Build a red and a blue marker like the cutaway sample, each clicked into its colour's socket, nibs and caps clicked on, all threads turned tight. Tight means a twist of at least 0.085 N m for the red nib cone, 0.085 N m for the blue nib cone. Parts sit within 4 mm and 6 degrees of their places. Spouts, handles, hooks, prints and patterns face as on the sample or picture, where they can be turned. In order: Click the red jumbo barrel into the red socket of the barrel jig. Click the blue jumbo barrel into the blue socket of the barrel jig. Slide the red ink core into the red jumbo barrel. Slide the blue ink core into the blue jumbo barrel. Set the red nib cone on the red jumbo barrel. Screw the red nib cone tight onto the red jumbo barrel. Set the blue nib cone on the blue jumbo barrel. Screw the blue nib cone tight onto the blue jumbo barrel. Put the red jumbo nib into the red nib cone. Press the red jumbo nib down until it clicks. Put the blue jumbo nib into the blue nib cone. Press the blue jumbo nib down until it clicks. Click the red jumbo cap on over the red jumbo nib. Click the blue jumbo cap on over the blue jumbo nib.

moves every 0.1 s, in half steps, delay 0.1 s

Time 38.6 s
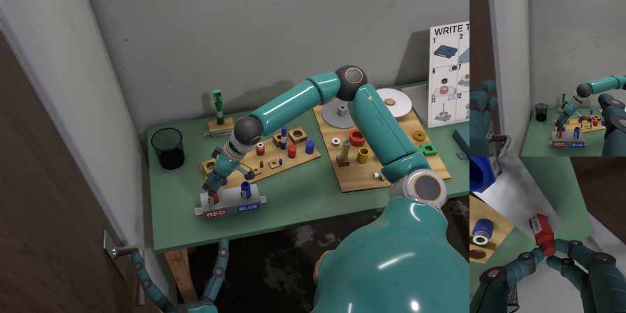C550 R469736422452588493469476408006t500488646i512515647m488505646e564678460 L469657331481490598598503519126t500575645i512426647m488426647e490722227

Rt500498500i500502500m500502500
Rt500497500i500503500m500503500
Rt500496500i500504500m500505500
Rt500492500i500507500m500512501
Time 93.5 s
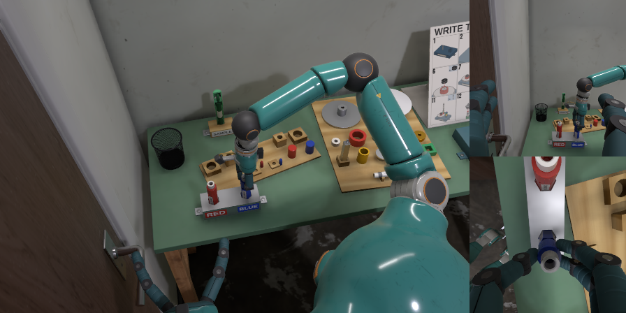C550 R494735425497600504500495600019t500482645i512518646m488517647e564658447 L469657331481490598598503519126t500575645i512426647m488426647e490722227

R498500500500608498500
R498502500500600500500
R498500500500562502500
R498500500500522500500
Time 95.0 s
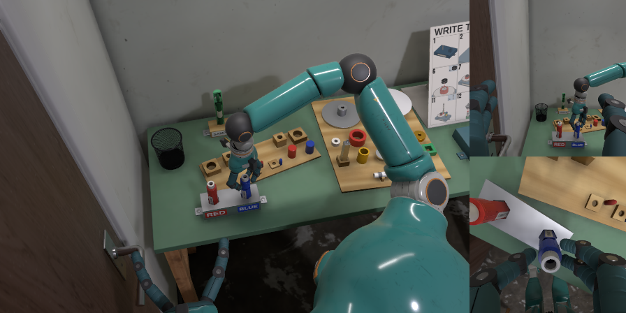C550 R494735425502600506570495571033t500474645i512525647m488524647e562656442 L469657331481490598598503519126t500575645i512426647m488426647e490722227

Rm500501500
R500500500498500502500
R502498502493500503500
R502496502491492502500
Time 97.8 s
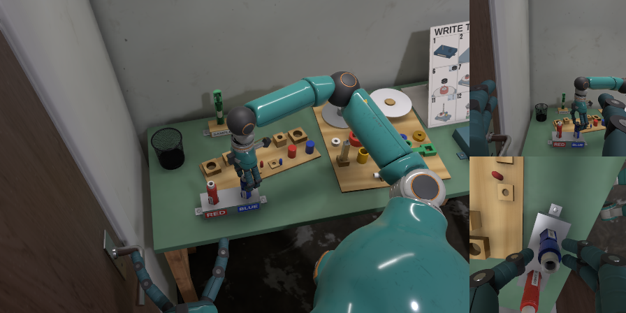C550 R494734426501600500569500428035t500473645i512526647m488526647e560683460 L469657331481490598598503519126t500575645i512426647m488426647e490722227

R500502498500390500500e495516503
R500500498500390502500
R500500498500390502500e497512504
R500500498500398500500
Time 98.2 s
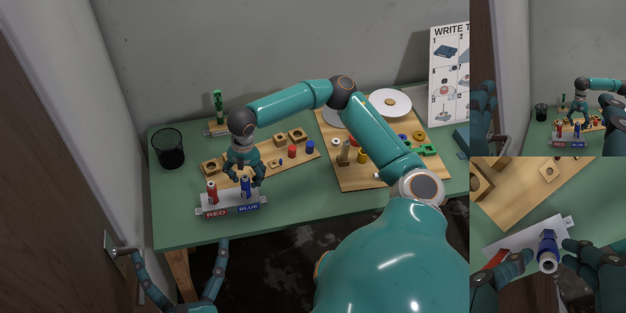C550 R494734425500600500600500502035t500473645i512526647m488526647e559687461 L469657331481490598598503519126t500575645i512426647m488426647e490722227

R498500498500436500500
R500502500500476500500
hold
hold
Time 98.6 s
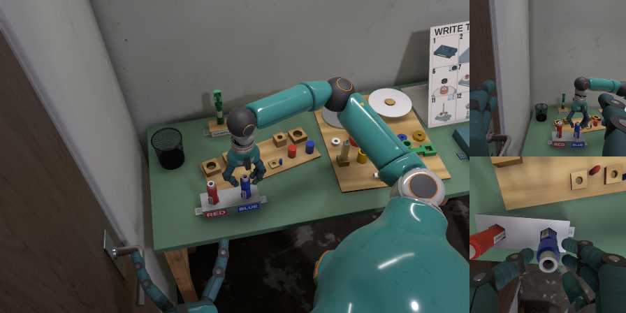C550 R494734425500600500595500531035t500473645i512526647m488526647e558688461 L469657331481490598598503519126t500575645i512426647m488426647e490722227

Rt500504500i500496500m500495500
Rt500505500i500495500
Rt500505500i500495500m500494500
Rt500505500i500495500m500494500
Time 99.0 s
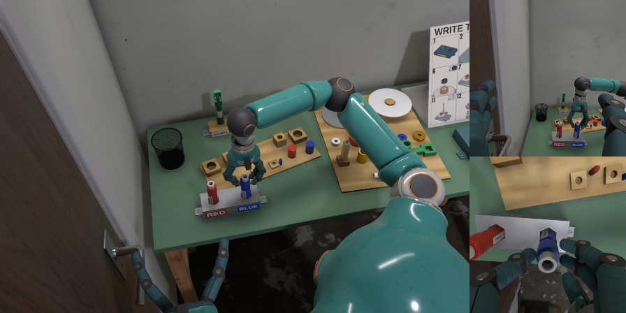C550 R494734425500600500595500530027t500478645i512522647m488521647e558688461 L469657331481490598598503519126t500575645i512426647m488426647e490722227

Rt500505500i500495500m500494500
Rt500499500i500495500m500494500
Rt500499500i500495500m500499500
R500500500t500504499i500498499m500497499
Rt500512496i500495498m500493497
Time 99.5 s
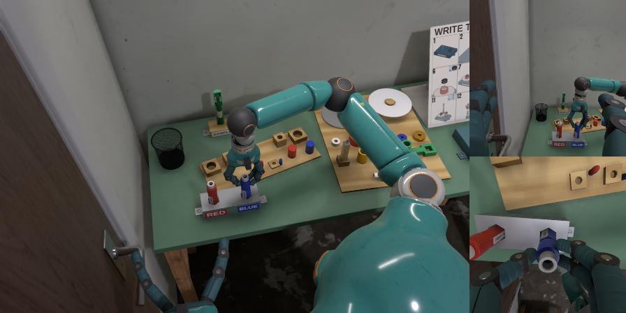C550 R494734425500600500595500530022t500478646i512517647m488517647e559688461 L469657331481490598598503519126t500575645i512426647m488426647e490722227

Rt500518493i500491496m500489495
Rt500518493i500489496m500487495
R498500500
R498500500500508500500i500489496
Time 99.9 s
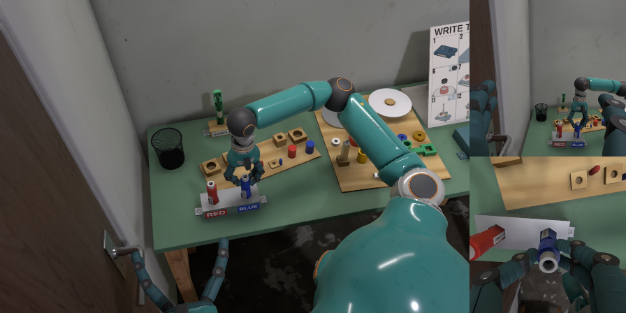C550 R494734425500600500595500530019t500481645i512517646m488517646e558688461 L469657331481490598598503519126t500575645i512426647m488426647e490722227

R498500502500544500500t500516494
R498500502500584500500e504486499
R500500502500602500500
R500500502500604500500e507484497
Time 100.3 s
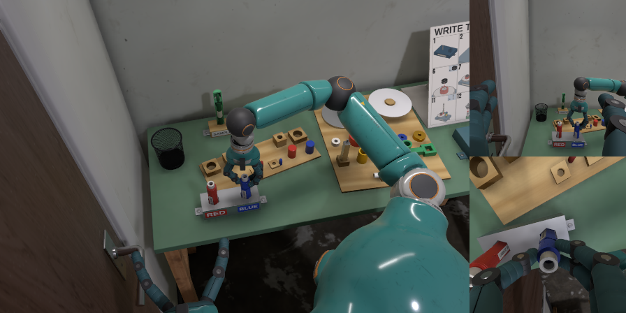C550 R493734425500600500598500478019t500481645i512517646m488517647e559686461 L469657331481490598598503519126t500575645i512426647m488426647e490722227

R500500502500604500500
R502500502500606500500e509482498
R502500502500606500500
R502500502498606500500
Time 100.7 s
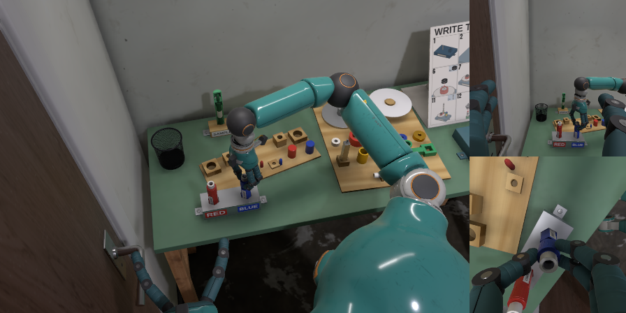C550 R494734426500600500553500415019t500481645i512517646m488517647e560683460 L469657331481490598598503519126t500575645i512426647m488426647e490722227

R502500502498606500500e503482495
R502502500500606498500
R502500500500606498500
R502500500498604500500e509480496
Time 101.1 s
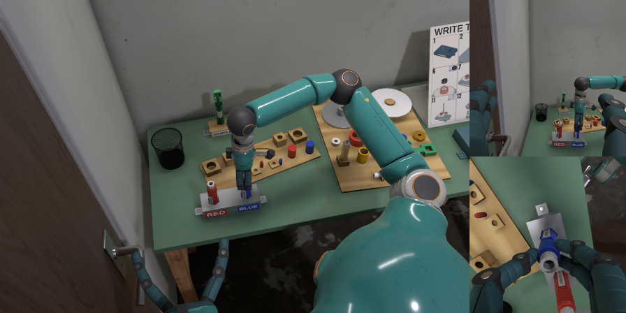C550 R494734426501600500477500403019t500481645i512517646m488517647e561680459 L469657331481490598598503519126t500575645i512426647m488426647e490722227

R502500500500606500500
R502500498500606500500
R502502498500604500500e504482493
R502500498498606500500
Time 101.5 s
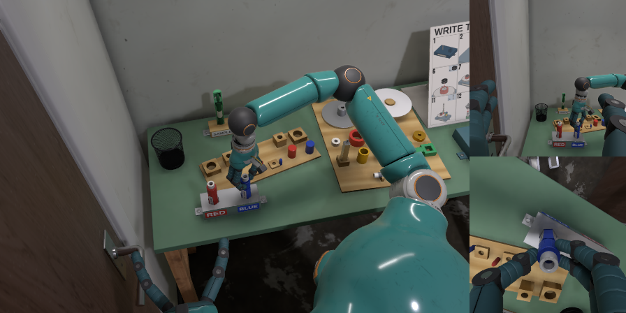C550 R494735426500600500414500448019t500481645i512517646m488517647e562675458 L469657331481490598598503519126t500575645i512426647m488426647e490722227

R500500498498606500500e502480490
R500502498498604498500
R500502498500606498500e502478488
R500500498500606500500
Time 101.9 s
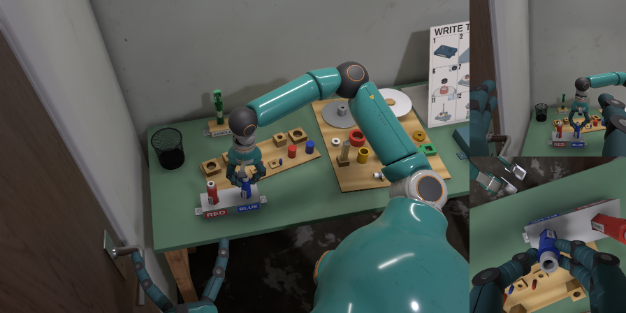C550 R494735425500600500403500525019t500481645i512517646m488517647e563671456 L469657331481490598598503519126t500575645i512426647m488426647e490722227

R498500498500606500500e503476486
R498502498498606500500
R498500498498606500500
R498500498498606500500e499478484
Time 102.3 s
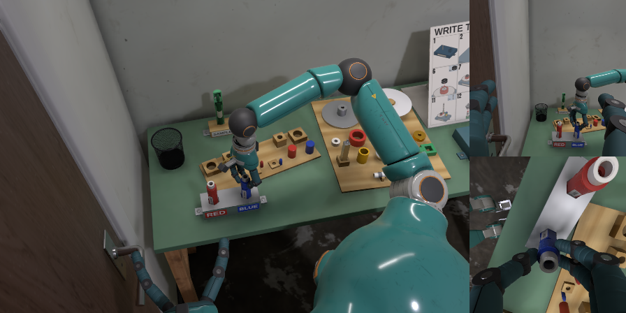C550 R494735425499600500450500587019t500481645i512517646m488517647e563667453 L469657331481490598598503519126t500575645i512426647m488426647e490722227

R498500498500604500500
R496500497500604500500e498474479
R496502499498606500500
R498502500498606500500
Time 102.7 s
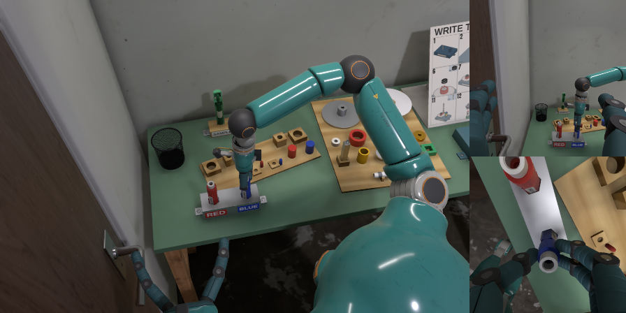C550 R494735425499600500527500596019t500481645i512517646m488517647e563661449 L469657331481490598598503519126t500575645i512426647m488426647e490722227

R498500500498606500500e497476475
R498500502500598498500
R498500500500560500500
R498500500500520500500
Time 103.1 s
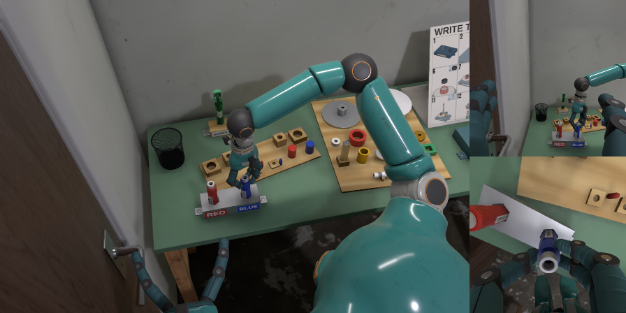C550 R494735425500600501580500560019t500481645i512517646m488517647e563657445 L469657331481490598598503519126t500575645i512426647m488426647e490722227

Rt500515494i500488495
R498500500500500500500
Rt500512496i500491497m500490497
Rt500504499i500497499m500497499
Rt500499500i500501500m500501500
Rt500498500i500502500m500502500
R500502500t500497500i500503500m500503500
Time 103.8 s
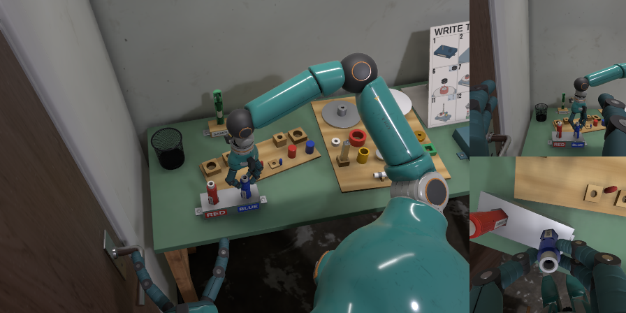C550 R493735425500600501581499558023t500480646i512519647m488519647e563657444 L469657331481490598598503519126t500575645i512426647m488426647e490722227

Rt500496500i500504500m500504500
Rt500495500i500507500m500507500
Ri500505500
Rm500503500
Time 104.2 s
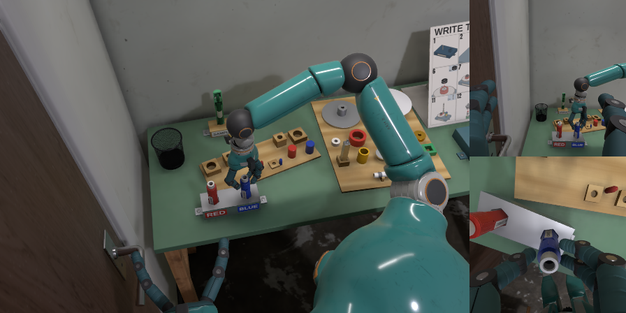C550 R493735425500600501581499558033t500475646i512525647m488525647e563657444 L469657331481490598598503519126t500575645i512426647m488426647e490722227

hold
Rt500499500
R500498500
R500498500500492500500
R502498500500456500500
R502500498500416500500e503516517
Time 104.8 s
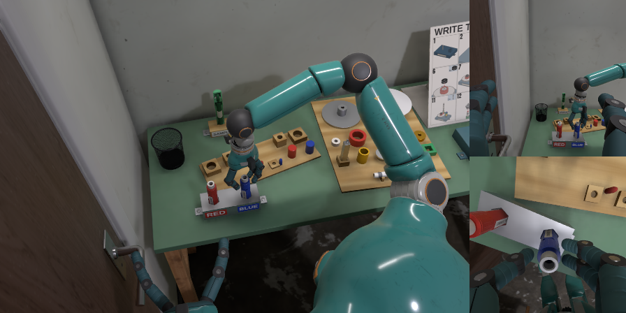C550 R493735425500600501577499564035t500473646i512526647m488526647e563658446 L469657331481490598598503519126t500575645i512426647m488426647e490722227

R502500500502398500500
R502500500502396502500
R502500500500394500500e502522521
R502500500500394500500
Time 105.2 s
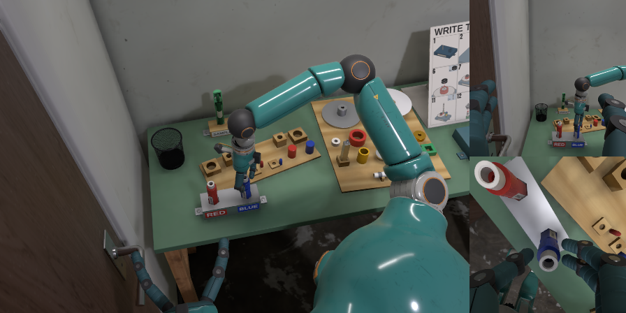C550 R494735425499600501513499599035t500473646i512526647m488526647e563663450 L469657331481490598598503519126t500575645i512426647m488426647e490722227

R502500500500392500500
R502502500500394500500e501522516
R502500500500394502500
R502500502502394502500
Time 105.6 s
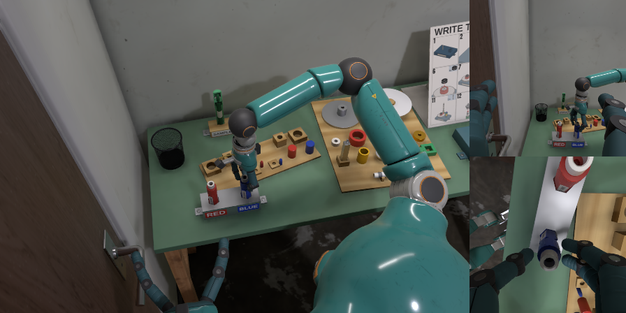C550 R494735425499600500437500578035t500473646i512526647m488526647e564668454 L469657331481490598598503519126t500575645i512426647m488426647e490722227

R502500502502394500500e500520512
R502500502502394500500
R500500502500394500500
R500500502500394500500e496520509
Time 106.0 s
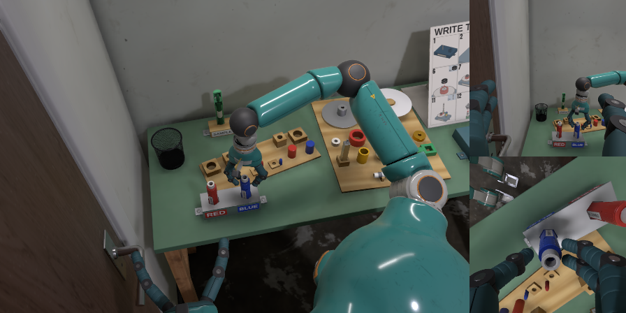C550 R495735425499600500400499509035t500473646i512526647m488526647e563673457 L469657331481490598598503519126t500575645i512426647m488426647e490722227

R500500502500394500500
R500500502502394500500e493516505
R498502502502394500500
R498500500500394500500
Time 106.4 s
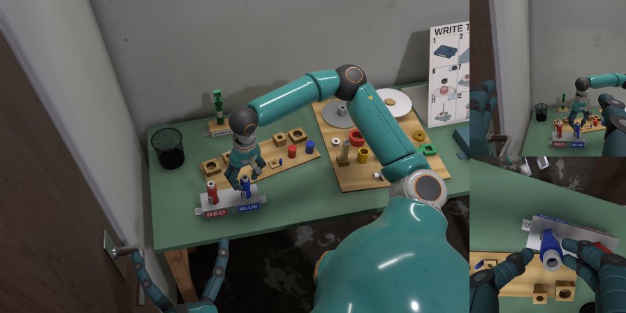C550 R494735426500600499424500435035t500473646i512526647m488526647e562677459 L469657331481490598598503519126t500575645i512426647m488426647e490722227

R498500502500394500500e495516505
R498500502500394500500
R498500500500394500500
R498502500500394502500e497512504
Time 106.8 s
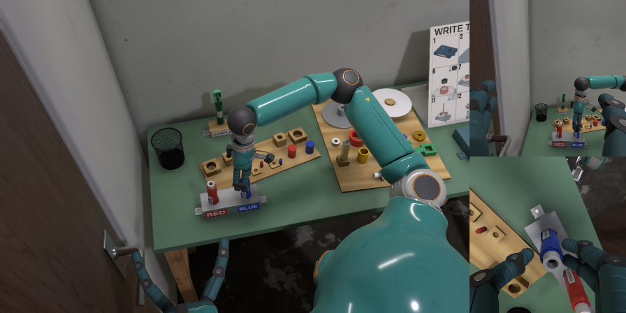C550 R494735426501600499494499400035t500473646i512526647m488526647e560682460 L469657331481490598598503519126t500575645i512426647m488426647e490722227

R498500500502394502500
R498498498502392502500
R498500498500392500500
R498502500500394500500e494512501
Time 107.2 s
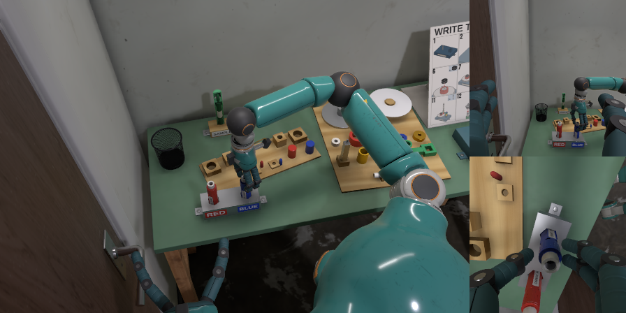C550 R494735426501600500568499427035t500473646i512526647m488526647e559685460 L469657331481490598598503519126t500575645i512426647m488426647e490722227

R498502500502394500500
R500500498502394500500
R501500496500394500500e497512504
R500500498500400500500
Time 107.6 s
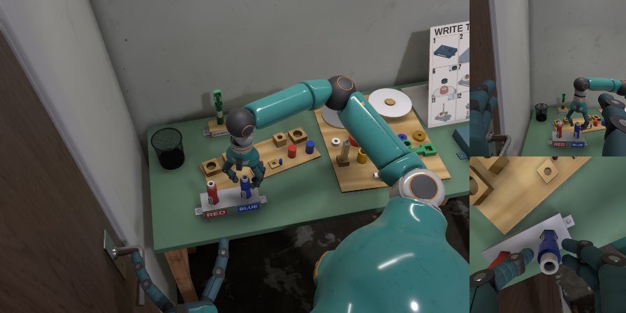C550 R493735425501600501600499497035t500473646i512526647m488526647e558688461 L469657331481490598598503519126t500575645i512426647m488426647e490722227

R500500498500438500500
R500502500500478500500
hold
hold
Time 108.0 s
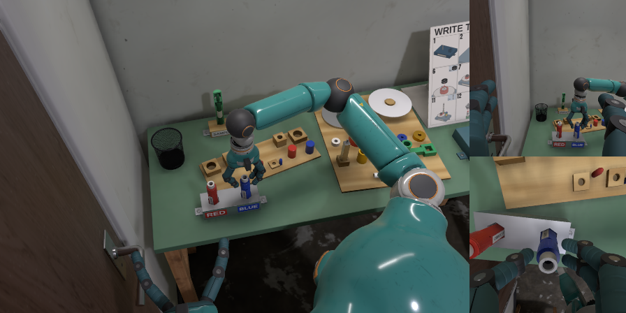C550 R493735425501600501594499535035t500473646i512526647m488526647e558689461 L469657331481490598598503519126t500575645i512426647m488426647e490722227

Rt500504500i500496500m500495500
Rt500505500i500495500m500494500
Rt500505500m500494500
Rt500505500i500495500m500494500
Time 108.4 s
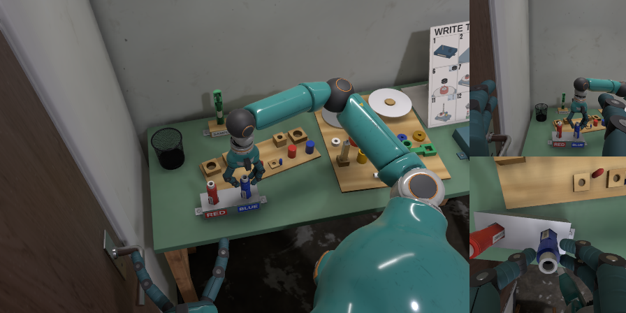C550 R493735425501600501594499535027t500478646i512522647m488521647e558689461 L469657331481490598598503519126t500575645i512426647m488426647e490722227

Rt500505500i500495500m500494500
Rt500500499i500495500m500494500
Rt500499500i500495500m500499499
Ri500495500
R500500500t500505499i500498499m500495498
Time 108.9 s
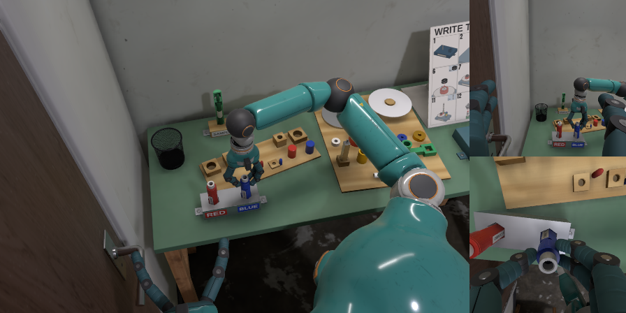C550 R493735425501600501594499535023t500477646i512516647m488519647e558689461 L469657331481490598598503519126t500575645i512426647m488426647e490722227

Rt500512496i500495497m500490497
Rt500514495i500493497m500488497
R498500498
R498500498500508500500
R498500500500544500500
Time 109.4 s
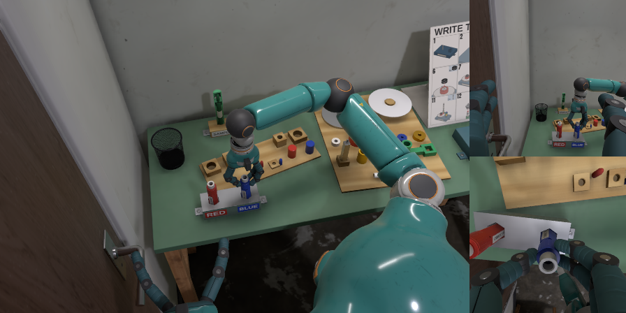C550 R493735425501600501595499532020t500480645i512516646m488517647e558689461 L469657331481490598598503519126t500575645i512426647m488426647e490722227

R498500500500584500500t500511496e504486499
R498500502500604500500
R500500502500606500500t500513496i500491497m500487496
R500500502500606500500t500514495i500490496m500486495e507484497
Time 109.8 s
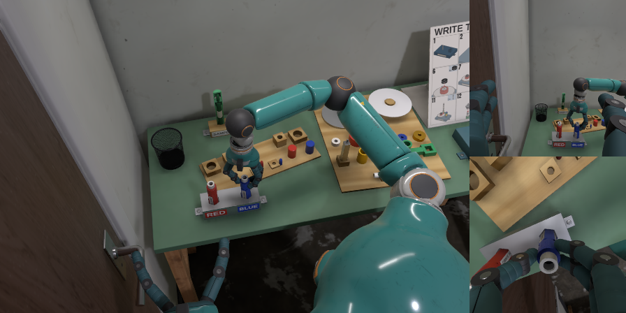C550 R493735425501600500593499463020t500480645i512516646m488518647e558686460 L469657331481490598598503519126t500575645i512426647m488426647e490722227

R500500502500608500500t500516494i500488496m500485494
R500500502500608500500
R500500502500606500500e507484497
R502500502500606500500
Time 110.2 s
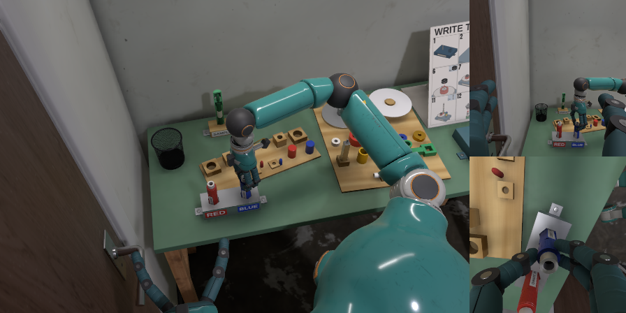C550 R493735426501600500538499408019t500481645i512516646m488517647e560683460 L469657331481490598598503519126t500575645i512426647m488426647e490722227

R502500502500608500500e509478496
R502500500500608500500
R502502500498606500500
R502500500498606500500e507482495
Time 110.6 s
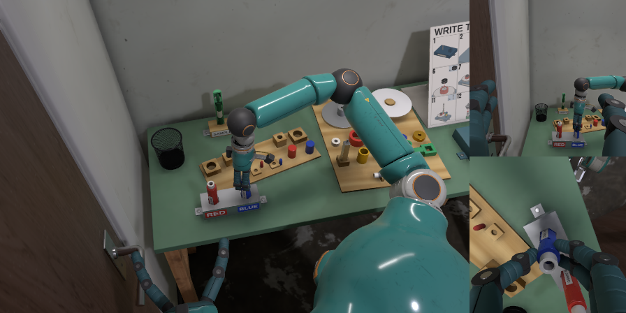C550 R494735426500600499460499409019t500481645i512516646m488517647e561679459 L469657331481490598598503519126t500575645i512426647m488426647e490722227

R502500500500606498500
R502500498500608498500
R500500498498608500500e506480493
R500500498498608500500
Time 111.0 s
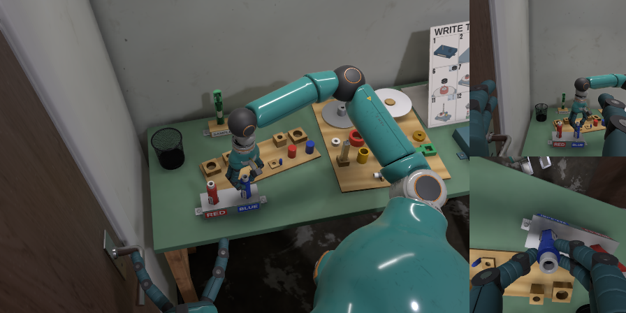C550 R494735425500600499406499466019t500481645i512516646m488517647e562675458 L469657331481490598598503519126t500575645i512426647m488426647e490722227

R500500498500606500500
R501500496500606500500e504478489
R501500496500608500500
R500500498498606500500e501476486
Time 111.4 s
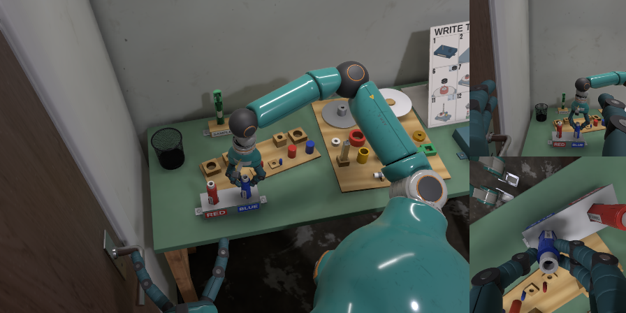C550 R494735425499600500410499544019t500481645i512516646m488517647e563671455 L469657331481490598598503519126t500575645i512426647m488426647e490722227

R498500498498606500500
R498500498498606500500
R498500498500606500500e500476482
R498500498500606498500
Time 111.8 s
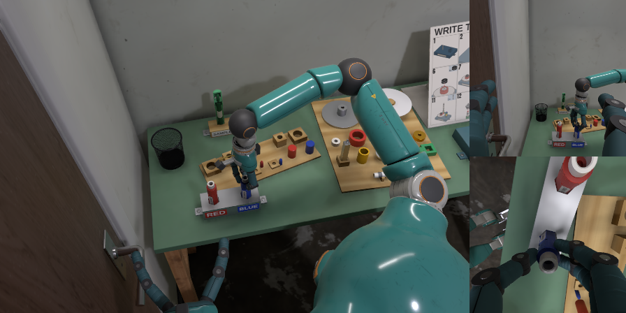C550 R494736425499600501469499595019t500481645i512516646m488517647e563666452 L469657331481490598598503519126t500575645i512426647m488426647e490722227

R498500498498608498500
R496500499498608500500e498476479
R496502499500608500500
R498500500500606500500
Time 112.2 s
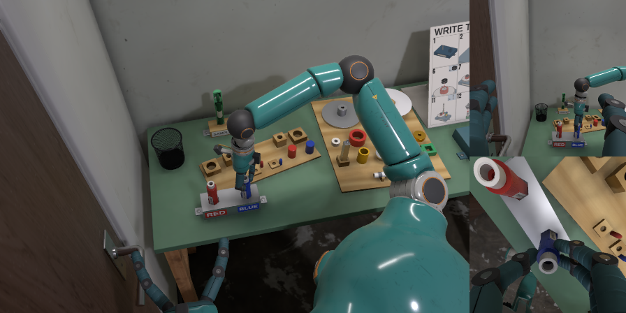C550 R494736425500600501548499588019t500481645i512516646m488517647e563661448 L469657331481490598598503519126t500575645i512426647m488426647e490722227

R498500500500598500500e500476480
R498500500500562500500
R498500500500522502500
hold
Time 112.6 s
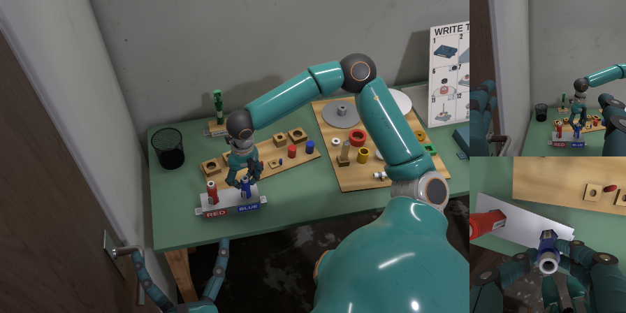C550 R493736425500600501583499556019t500481645i512516646m488517647e563657445 L469657331481490598598503519126t500575645i512426647m488426647e490722227

hold
Rt500512496i500491497m500489497
Rt500504499i500497499m500496499
Rt500499500i500501500m500501500
Rt500498500i500502500m500502500
Rt500497500i500503500m500503500
Rt500496500i500504500m500504500
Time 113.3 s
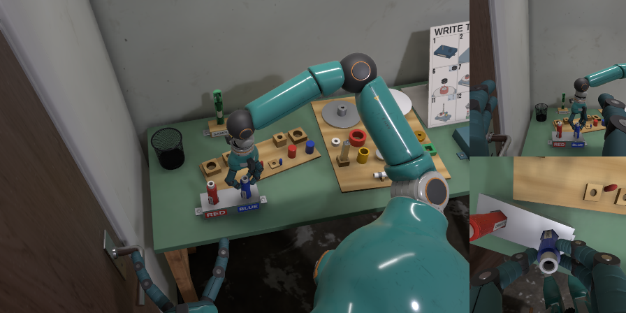C550 R493736425500600501583499556024t500478646i512518647m488520647e563657445 L469657331481490598598503519126t500575645i512426647m488426647e490722227

Rt500495500i500508500m500507499
Ri500509500
Ri500505500m500503500
Ri500501500
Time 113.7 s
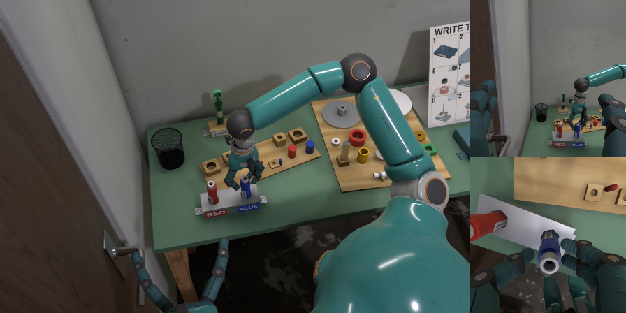C550 R493736425500600501583500556036t500474646i512526647m488526647e563657445 L469657331481490598598503519126t500575645i512426647m488426647e490722227

Rm500499500
R502498500
R502498500498494500500
R502498500498458500500
R502500500500418500500e503518517
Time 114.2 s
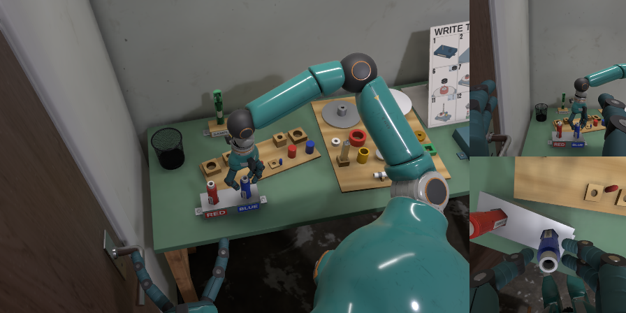C550 R494735425500600500575500567035t500473646i512526647m488525647e563659446 L469657331481490598598503519126t500575645i512426647m488426647e490722227

R502500500502400500500
R502500498502398500500
R502498498500398500500e502520519
R502500500500396500500
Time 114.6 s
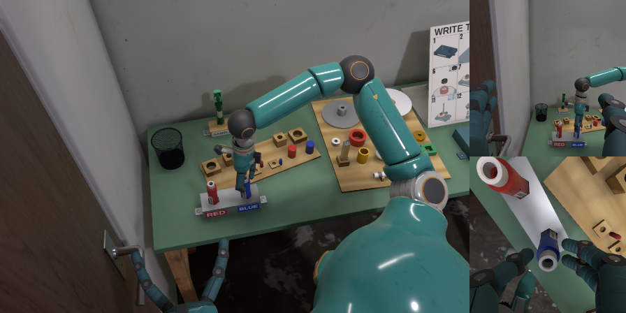C550 R494735425500600500508500600035t500473646i512526647m488525647e563663450 L469657331481490598598503519126t500575645i512426647m488426647e490722227

R502500500500396500500
R504502501500396500500e501520515
R502500502500398502500
R502500502500398502500
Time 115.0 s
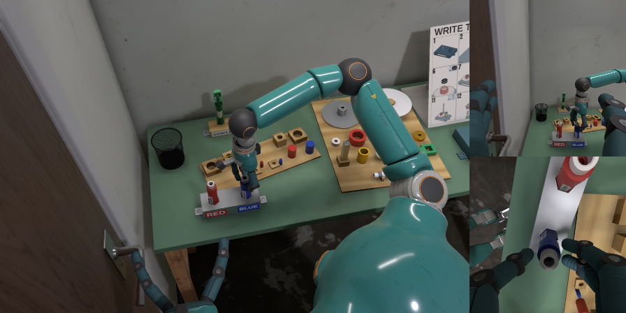C550 R494735425499600500435500576035t500473646i512526647m488525647e564668454 L469657331481490598598503519126t500575645i512426647m488426647e490722227

R502500500500396500500e498520512
R502500502502396500500
R500500502502396500500
R500502502500398500500e496520509
